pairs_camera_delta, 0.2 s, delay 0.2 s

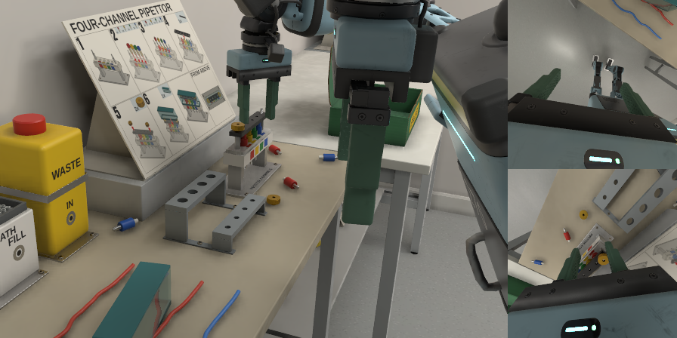R 6 -102 1126, -4 92 38, -86 17 -49, 46. L 78 3 467, -4 92 38, 10 -37 92, 110. Base. Camera 502, 4 -92 -38

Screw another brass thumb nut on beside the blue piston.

R: position x=+20 y=+48 z=+2 rotation rx=+1.7 ry=-38.1 rz=-16.0 | L: position x=+0 y=+0 z=+0 | base forward=+0 left=+0 turn_left=+0.0
